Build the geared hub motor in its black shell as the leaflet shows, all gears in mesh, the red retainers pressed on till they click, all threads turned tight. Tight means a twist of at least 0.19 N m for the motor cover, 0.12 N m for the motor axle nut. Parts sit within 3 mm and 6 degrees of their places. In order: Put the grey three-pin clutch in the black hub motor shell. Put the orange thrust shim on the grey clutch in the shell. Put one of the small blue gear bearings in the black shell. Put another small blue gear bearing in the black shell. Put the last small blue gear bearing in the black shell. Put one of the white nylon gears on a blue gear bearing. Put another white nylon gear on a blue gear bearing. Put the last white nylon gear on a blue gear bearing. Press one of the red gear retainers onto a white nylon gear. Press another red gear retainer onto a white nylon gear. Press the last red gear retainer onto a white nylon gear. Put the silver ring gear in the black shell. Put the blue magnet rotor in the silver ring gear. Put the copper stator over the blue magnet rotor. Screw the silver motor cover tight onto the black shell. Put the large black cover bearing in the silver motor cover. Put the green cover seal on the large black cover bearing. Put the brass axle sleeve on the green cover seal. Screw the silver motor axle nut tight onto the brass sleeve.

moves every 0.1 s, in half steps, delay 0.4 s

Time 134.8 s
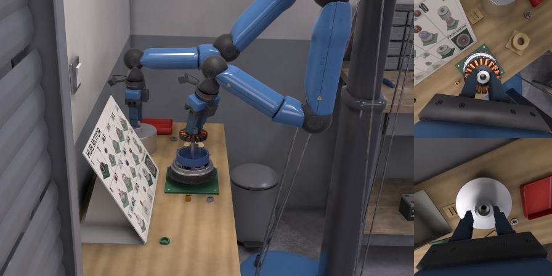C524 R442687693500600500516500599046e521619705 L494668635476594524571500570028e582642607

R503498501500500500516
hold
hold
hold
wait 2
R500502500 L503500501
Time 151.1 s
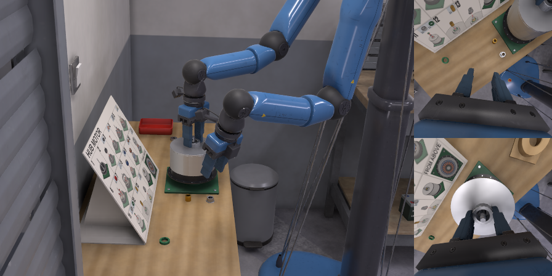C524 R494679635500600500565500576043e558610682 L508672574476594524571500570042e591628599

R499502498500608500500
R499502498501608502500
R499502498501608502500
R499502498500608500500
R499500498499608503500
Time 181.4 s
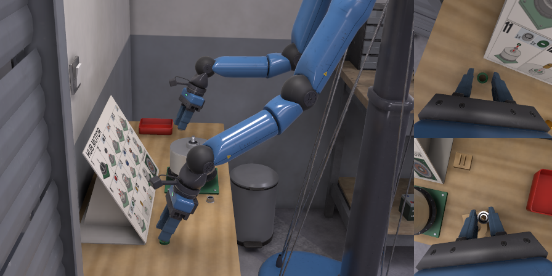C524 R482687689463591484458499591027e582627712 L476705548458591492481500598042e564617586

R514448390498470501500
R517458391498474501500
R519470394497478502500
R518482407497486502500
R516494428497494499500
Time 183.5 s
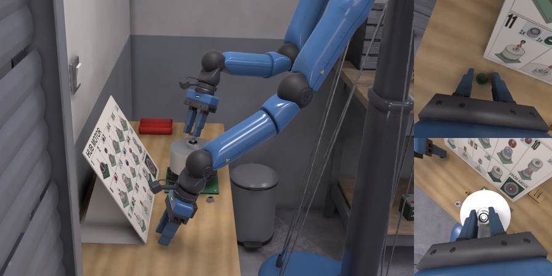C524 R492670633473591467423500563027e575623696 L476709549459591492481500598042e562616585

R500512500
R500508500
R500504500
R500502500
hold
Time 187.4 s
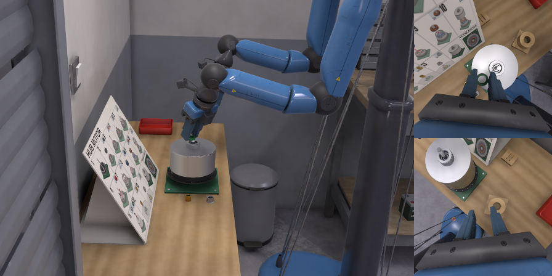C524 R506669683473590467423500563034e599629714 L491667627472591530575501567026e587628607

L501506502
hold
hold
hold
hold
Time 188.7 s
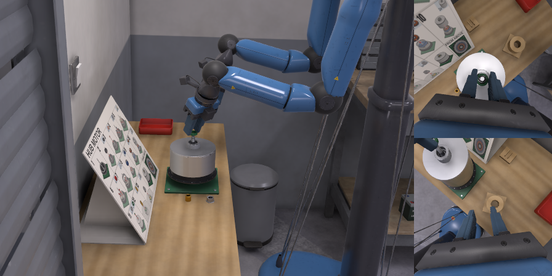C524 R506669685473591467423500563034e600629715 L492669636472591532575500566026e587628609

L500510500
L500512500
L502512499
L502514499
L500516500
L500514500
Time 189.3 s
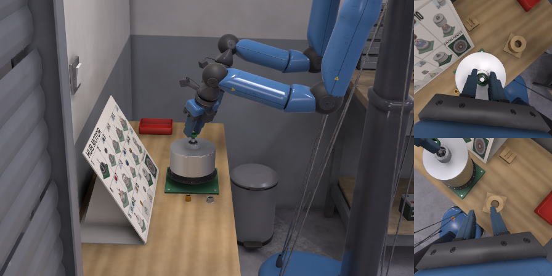C524 R506669685473591467423500563034e600629715 L492671636472591532575500566026e588628609

L500512500
L500508500
L500504500
L500504500
hold
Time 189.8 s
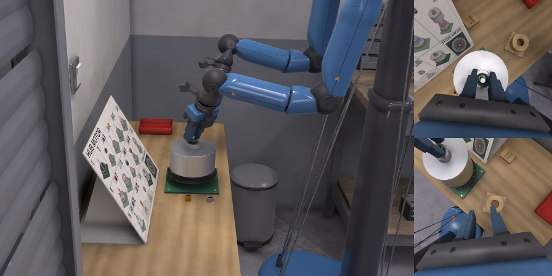C524 R506669685473591467423500563034e600629715 L492675636472591532575500566026e588628609

R500500500
hold
L500504500500500500510
L500504500500500500507
hold
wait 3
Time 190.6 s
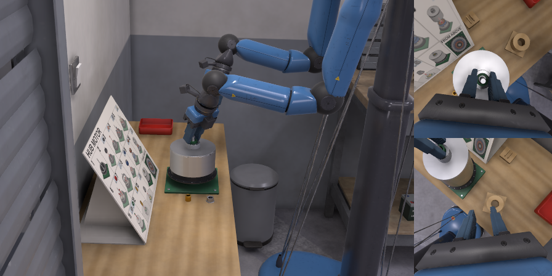C524 R506669685473591467423500563034e600629715 L492676636472590532575500566026e588628609

L503502501
L507496493
L513492476
L520496448500504500500
L527504423500510500500
L528514410500522500500
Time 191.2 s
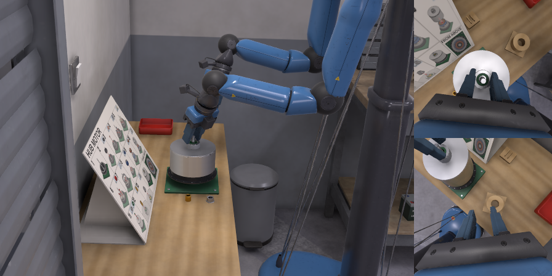C524 R506669685473591467423500563034e600629715 L492676636472590532575500566033e588628609

L523526406497534499500
L507538425497536499500
L488548450500530500500
L471566472500522500500
L461580483499514498500
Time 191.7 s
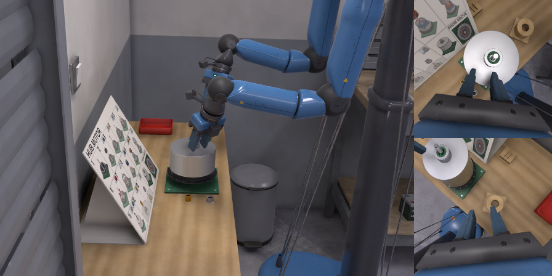C524 R506669685473591467423500563034e600629715 L498676620475590535581500558033e592629606

L466576487499506498500
L478562486
L490540492
L496522498
L500510500
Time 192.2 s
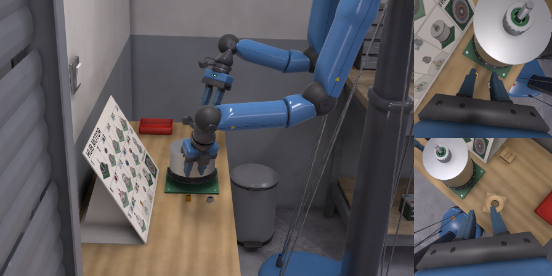C524 R506669685473591467423500563034e600629715 L494692607485591540593500536033e580626602

L500504500
hold
hold
hold
L503506501
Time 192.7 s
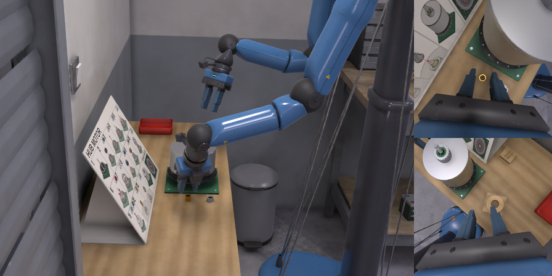C524 R506669685473591467423500563034e600629715 L491703605485591540593499536033e573623600

L503512501
L503518501
L501520502
L500516500
L499510498
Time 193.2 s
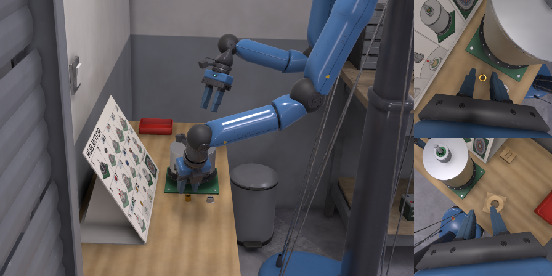C524 R506669685473591467423500563034e600629715 L491704605485591539593500536033e573623600

L499506498
hold
hold
hold
hold
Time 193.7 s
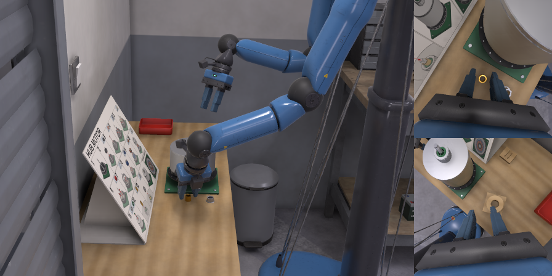C524 R506669685473591467423500563034e600629715 L491708605485591539593500536033e571623599

L501500502500500500466
hold
hold
hold
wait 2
L502490499
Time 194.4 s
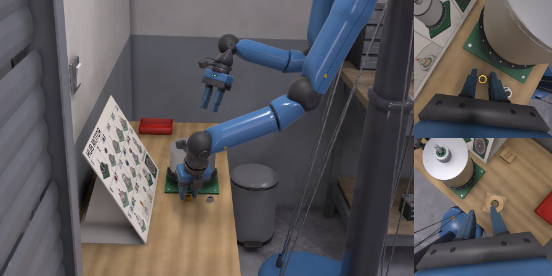C524 R506669685473591467423500563034e600629715 L491709605485591539593500536028e571623599

L502476499
L500450500500498500500
L498420501500492500500
L501400509500484500500
L504388517500478500500
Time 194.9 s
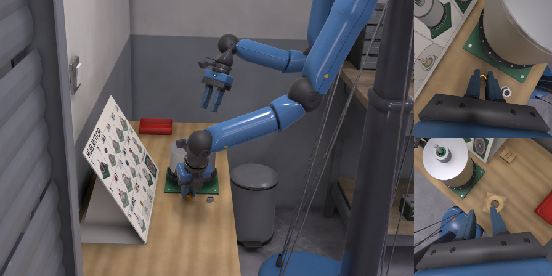C524 R506669685473591467423500563034e600629715 L491707605485591539593500536017e571623599

L506392533500474500500
L508408558502474499500
L509428579502476499500
L507446595502478499500
L504462594503484501500
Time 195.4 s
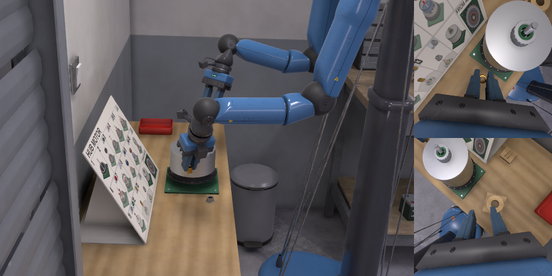C524 R506669685473591467423500563034e600629715 L492682608479591536587501549017e581626602

L500476578501492502500
L498490553
L497502527
L498508511
hold
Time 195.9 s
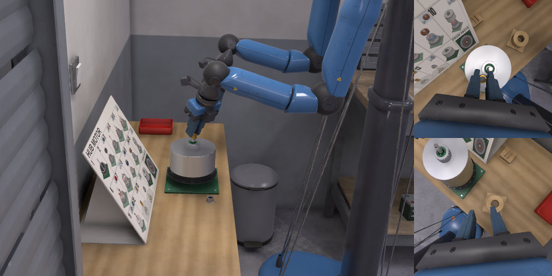C524 R506669685473591467423500563034e600629715 L494666630473591532576500565017e588628607

L500502500
hold
hold
hold
L501502502
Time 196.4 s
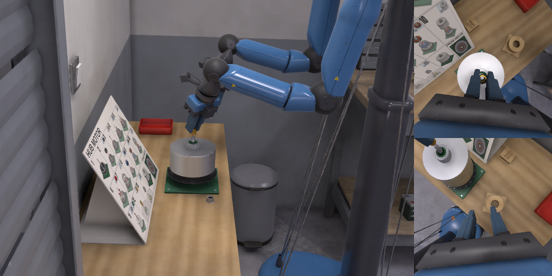C524 R506669685473591467423500563034e600629715 L493667636472591532576500565017e588628609

L501506502
L500510500
L500510500
L500510500
L500514500
L500520500
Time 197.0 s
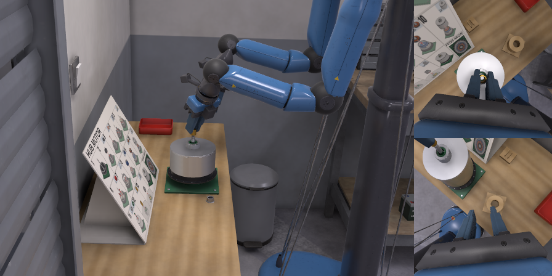C524 R506669685473591467423500563034e600629715 L493667636472591532576500565017e588628609

L503522501
L501518502
L500514500
L500510500
L500506500
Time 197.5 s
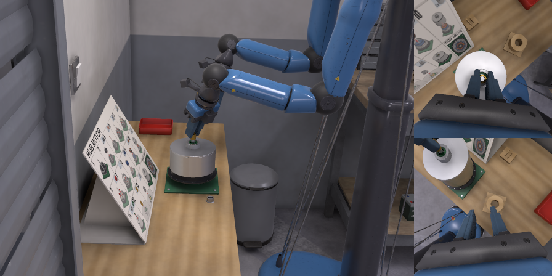C524 R506669685473591467423500563034e600629715 L493672636472591532576500565017e588628609

hold
L502502499
hold
hold
hold
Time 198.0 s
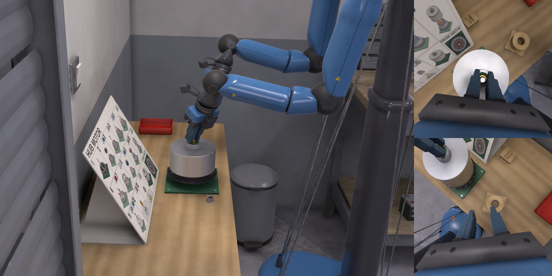C524 R506669685473591467423500563034e600629715 L493675636472591532576500565017e589628609

L500500500500500500517
hold
hold
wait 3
L502498499
L505490494501498497500
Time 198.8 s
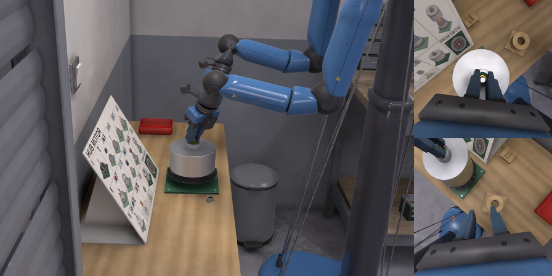C524 R506669685473591467423500563034e600629715 L493676636472591532576500565017e589628609

L511484485501496497500
L524486461498490494500
L536494436495482486500
L541506416491472480500
L545524403486462473500
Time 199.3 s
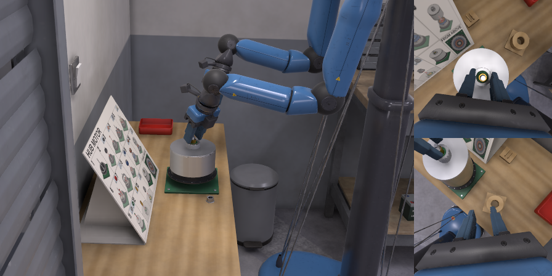C524 R506669685473591467423500563034e600629715 L494674635473591532575499566034e589628609

L541546408485458471500
L530566424483456473500
L518584449483458475500
L511594470484462480500
L505586487485472486500
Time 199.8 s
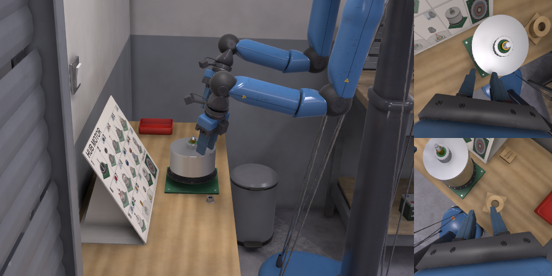C524 R506669685473591467423500563034e600629715 L504677614483597519556494583034e594629607

L501566494489482491500
L502546499494488495500
L502530499
L500514500498498501500
L500504500
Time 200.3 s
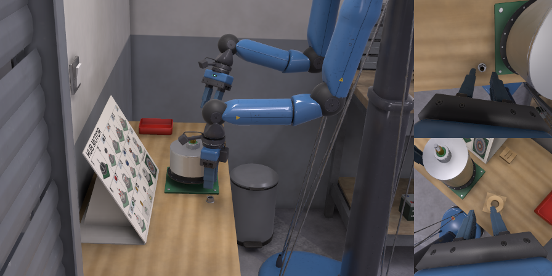C524 R506669685473591467423500563034e600629715 L508700604499600502524498597034e589628606

hold
hold
hold
L503506501
L503514501500502500500
L503520501
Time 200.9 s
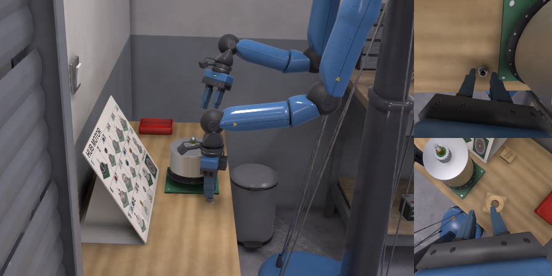C524 R506669685473591467423500563034e600629715 L508705604500600500520500598034e586627607

L500522500500502500500
L500518500
L500510500
L500504500
hold
hold
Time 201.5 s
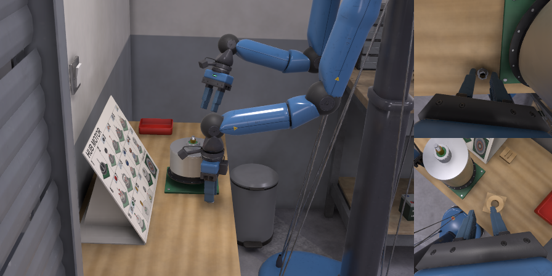C524 R506669685473591467423500563034e600629715 L509710604500600500521500598034e585627607

L500500500500500500466
hold
hold
hold
hold
hold
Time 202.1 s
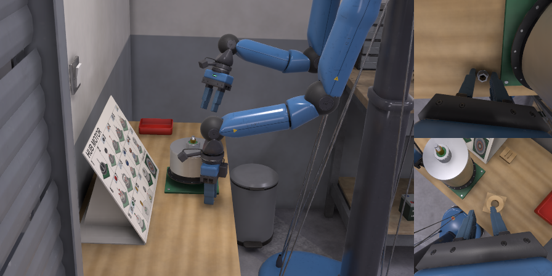C524 R506669685473591467423500563034e600629715 L509711604500600500522500598034e585627607

L502496499
L502482499
L500464500
L498434501500506500500
L498408504500510500500
L495392513502514499500
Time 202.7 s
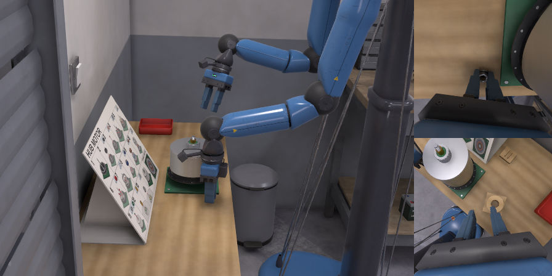C524 R506669685473591467423500563034e600629715 L509711604500600500522500598018e585627606

L488388528501518497500
L476398550499520498500
L467416572500520500500
L459436589502520499500
L457452596502518499500
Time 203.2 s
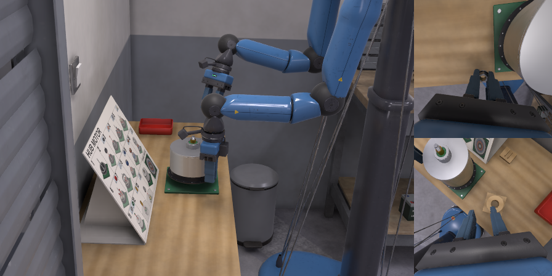C524 R506669685473591467423500563034e600629715 L508694604499600500527500596018e588628607

L462470582502512499500
L470486562500508500500
L482500537
L491506516
L498506504
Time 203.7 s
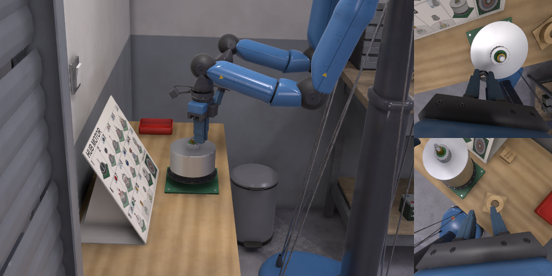C524 R506669685473591467423500563034e600629715 L500671623500600500544500590018e577625612

L500504500
hold
hold
hold
L500504500
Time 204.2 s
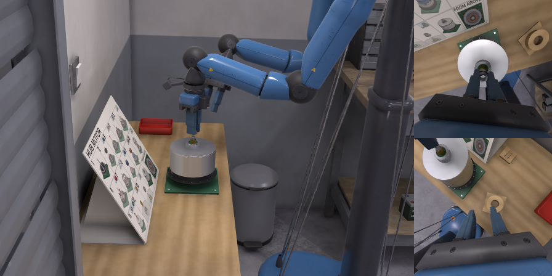C524 R506669685473591467423500563034e600629715 L494669635500600500549500587018e571623616

L497508499
L497510499
L500510500
L502508499
L500504500500506500500
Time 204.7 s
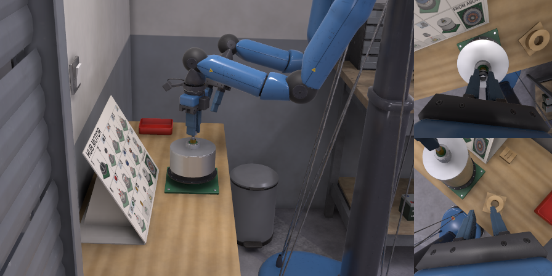C524 R506669685473591467423500563034e600629715 L494670635500600500549500587018e571623616

L500502500500536500500
L500500500500568500500
L500500500500592500500
L500500500500606500500
L500500500500612500500
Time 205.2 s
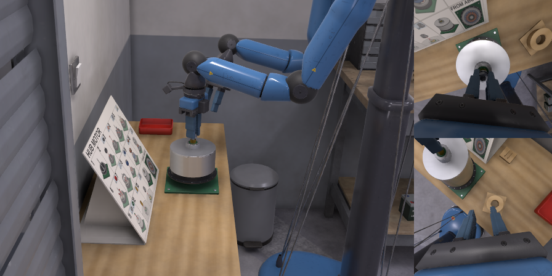C524 R506669685473591467423500563034e600629715 L494672635500600500553500584018e571623615

L500500500500614500500
L500500500500614500500
L500500500500614500500
L500500500500614500500
L500500500500614500500
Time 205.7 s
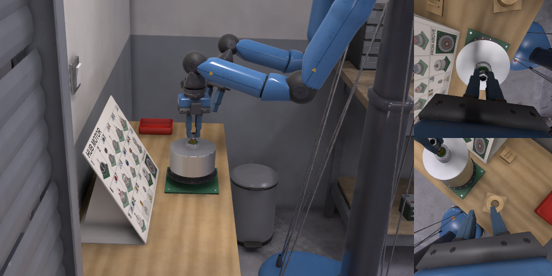C524 R506669685473591467423500563034e600629715 L494672635500600500600500505018e571623615

L500500500500614500500
L500500500500614500500
L500500500500614500500
L499500498500614500500
L499500498500614500500
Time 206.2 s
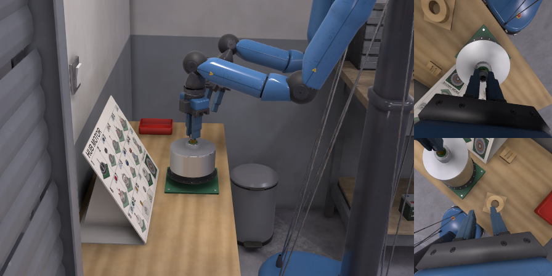C524 R506669685473591467423500563034e600629715 L494672635500600500550500413018e571623615

L499500498500614500500
L499500498500614500500
L499500498500612500500
L499500498500614500500
L500500500500614500500
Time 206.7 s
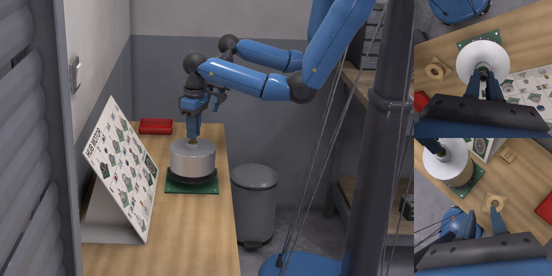C524 R506669685473591467423500563034e600629715 L494672635500600500446500416018e571623615

L500500500500614500500
L500500500500614500500
L499500498500612500500
L499500498500614500500
L500500500500614500500
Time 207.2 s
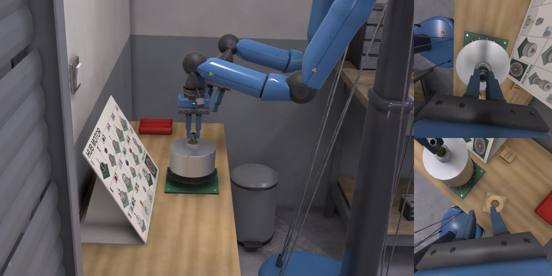C524 R506669685473591467423500563034e600629715 L494672635500600500400500499018e571623615

L500500500500610500500
L500500500500596500500
L500500500500576500500
L500500500500542500500
hold
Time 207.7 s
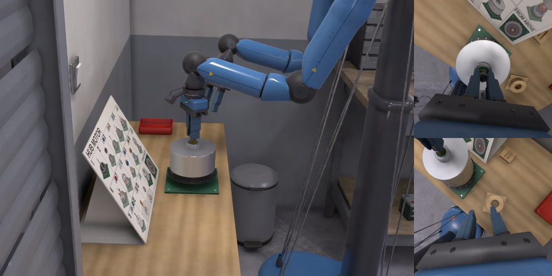C524 R506669685473591467423500563034e600629715 L494672635500600500463500593018e571623615

L499500498500502500500
hold
hold
L500500500500500500510
hold
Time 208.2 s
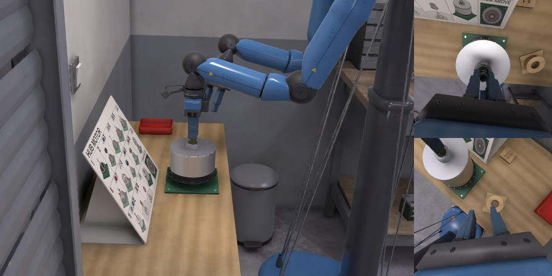C524 R506669685473591467423500563034e600629715 L494672635500600500508500600018e571623615

hold
hold
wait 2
L500498500500494500500
L500498500500466500500
L500498500500434500500
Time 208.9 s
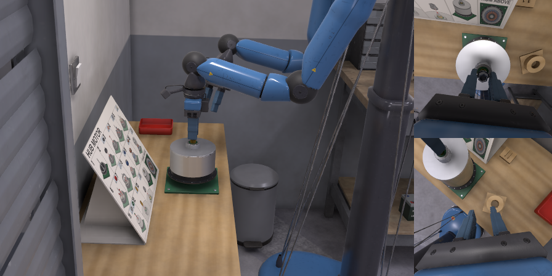C524 R506669685473591467423500563034e600629715 L494673635500600500508500600028e571623615

L500498500500410500500
L502498499500396500500
L502498499500390500500
L502500499500390500500
L500500500500390500500
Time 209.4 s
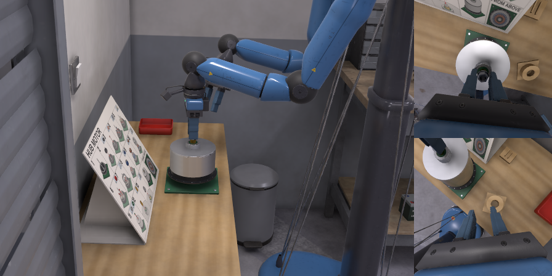C524 R506669685473591467423500563034e600629715 L494672635500600500482500598028e571623615

L500500500500390500500
L500500500500390500500
L502500499500390500500
L503498501500388500500
L501498502500390500500
